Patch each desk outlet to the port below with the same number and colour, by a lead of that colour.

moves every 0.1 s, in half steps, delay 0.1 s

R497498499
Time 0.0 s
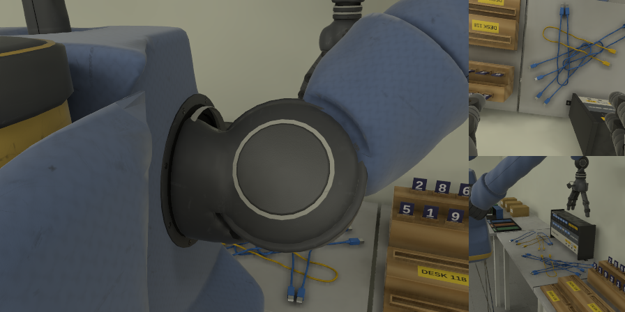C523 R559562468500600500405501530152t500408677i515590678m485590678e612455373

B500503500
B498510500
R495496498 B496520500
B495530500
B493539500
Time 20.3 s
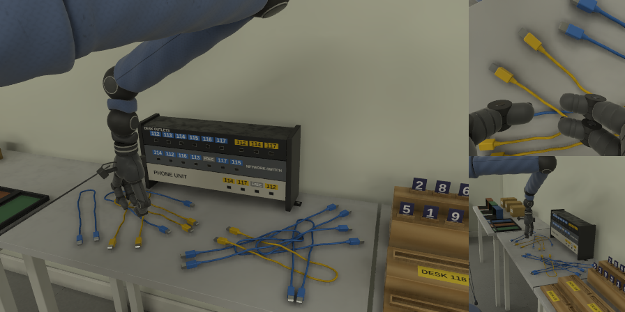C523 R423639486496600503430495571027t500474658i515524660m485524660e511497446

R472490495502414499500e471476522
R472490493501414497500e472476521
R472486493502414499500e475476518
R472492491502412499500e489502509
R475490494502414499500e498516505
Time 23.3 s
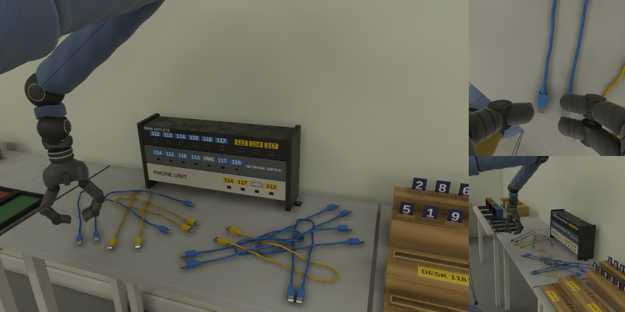C523 R387643477506600494591497541027t500474658i515524660m485524660e466489474

hold
R497496497
hold
hold
hold
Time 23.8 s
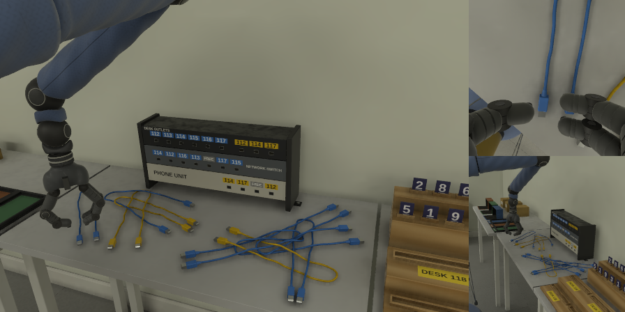C523 R387644477506600494591497540027t500474658i515524660m485524660e467491474

R500498500
hold
hold
hold
R496512495
R492526493
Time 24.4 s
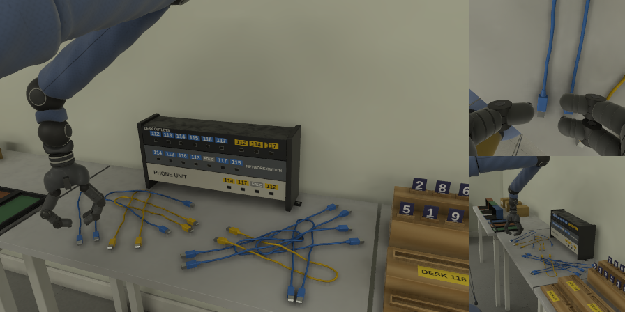C523 R387644477506600494591497540027t500474658i515524660m485524660e467491474

R492534493
R495534494
R498528496e507534501
R497520497e514540498
R491514495500502500500e516540497
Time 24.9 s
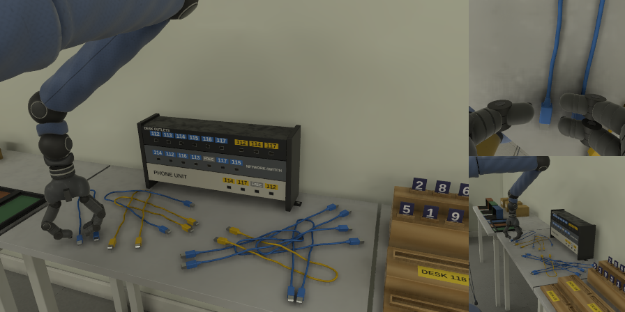C523 R386653476506600494591497540027t500474658i515524660m485524660e466499476

R484512494500506500500e506540499
R482512495502508499500e502538504
R487516495502508499500e496530502
R492514497
Rm500500502
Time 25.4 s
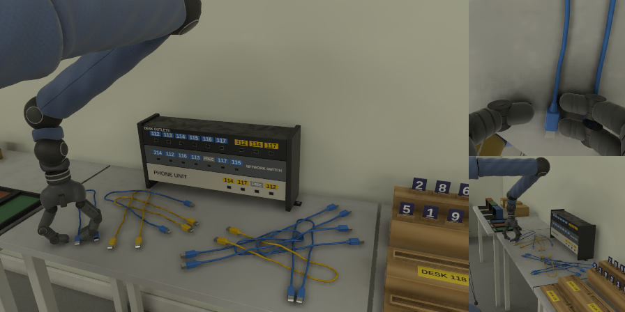C523 R384655475506600495593496536028t500474658i515524660m485525659e466507476

R497510497m500499502
Rm500498502
Rt500500501m500498502
Rm500498502
R497508499m500497502
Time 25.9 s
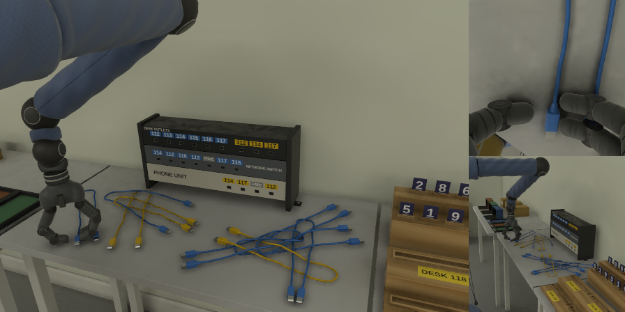C523 R383656475508600495593495535028t500474658i515524660m485525659e464507477

R496506502t500504500i500496500m500496501
Rt500505500i500495500m500495500
Rm500495500
Rt500503500i500495500
Rt500503500i500495500m500496500
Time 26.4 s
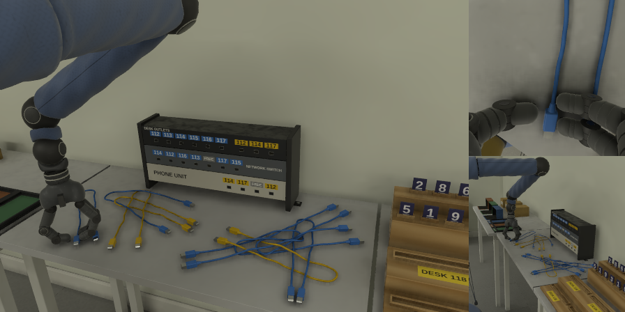C523 R384655475508600495594495535020t500479658i515519660m485523660e464507477

Ri500495500m500496500
Rt500503500i500495500
Rt500503500i500495500m500497501
Rt500503500i500495500m500497501
Rt500499500i500495500m500501502
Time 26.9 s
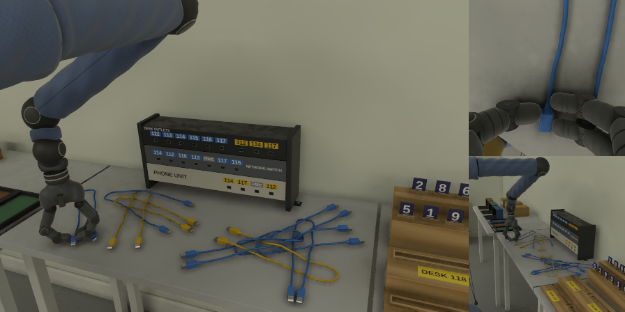C523 R383655475507600495594495535010t500482659i515513660m485517658e464507477

Ri500495500m500503502
R499506498i500494500
Ri500494500
Rt500505498i500497498m500499500
Rt500513493i500492494m500492497
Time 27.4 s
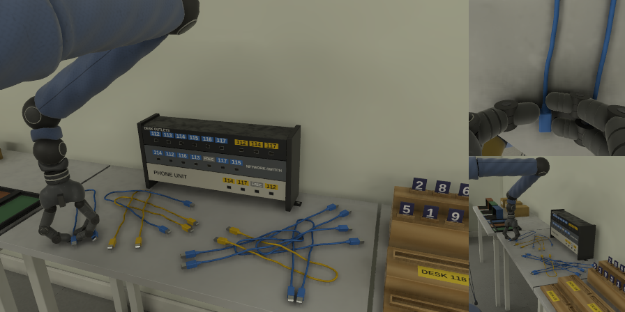C523 R383655476507600495594495535009t500480659i515507661m485516659e465507476

Rt500521487i500486490m500486493
Rt500522486i500483489m500485492
hold
Rm500485493
R500494500
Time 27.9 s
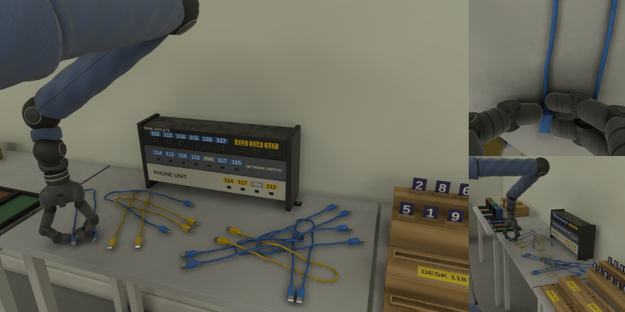C523 R383656475507600495593496535005t500484658i515507660m485515657e465507476

R500484500
R501468502t500520487i500484490m500485493
R504454505t500517490i500486492m500488495
R507450510t500516491i500487493m500489496
R508458514
